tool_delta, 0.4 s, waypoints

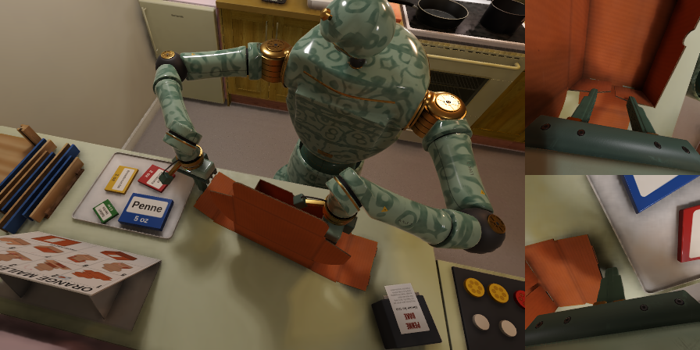R -159 688 433, 8 100 -3, -89 8 45, 0. L 181 632 262, 0 100 0, 45 -1 90, 53. Base. Camera 711, 3 82 57, 100 -4 0

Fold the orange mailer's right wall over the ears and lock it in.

R501487501512500500500 L500502512499500500502 B500500500
